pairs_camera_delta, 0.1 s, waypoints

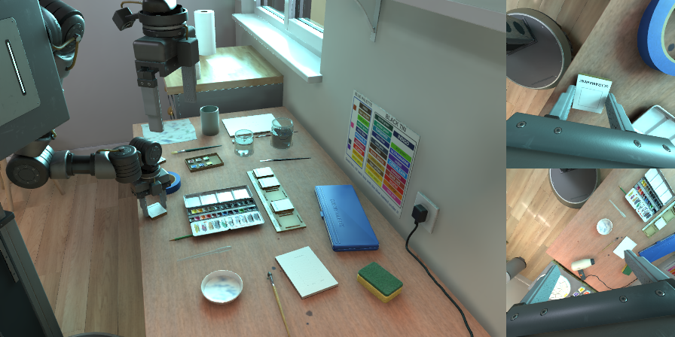R -129 -98 646, 0 85 53, 30 -51 81, 110. L -311 126 1248, 0 85 53, 78 -33 53, 52. Base. Camera 786, 0 -85 -53

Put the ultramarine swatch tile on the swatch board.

R: position x=+0 y=+1 z=+0 | L: position x=+0 y=+0 z=-1 grip=-28 | base forward=+1 left=+0 turn_left=+0.0
